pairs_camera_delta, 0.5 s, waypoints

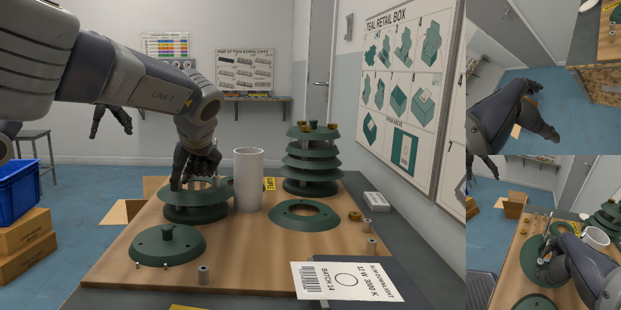R -107 54 714, -38 85 36, 36 -23 91, 16, tips 15 25 124, 15 68 126, 7 43 70, -10 41 63, -22 40 56. L -383 -69 1097, 0 97 25, -79 15 -60, 96, tips 15 12 123, 21 -106 124, 4 -106 125, -13 -107 122, -28 -104 102. Base. Camera 321, 0 -97 -25

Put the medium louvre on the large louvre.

R: position x=-1 y=-94 z=-23 grip=-1 thumb thumb_x=+0 thumb_y=+0 thumb_z=+0 index index_x=+0 index_y=+0 index_z=+0 middle middle_x=+0 middle_y=+0 middle_z=+4 ring ring_x=+0 ring_y=-1 ring_z=+3 little little_x=+1 little_y=-1 little_z=+3 | L: position x=+0 y=+0 z=+0 rotation rx=+0.0 ry=+0.0 rz=-0.1 | base forward=+0 left=+0 turn_left=+0.0
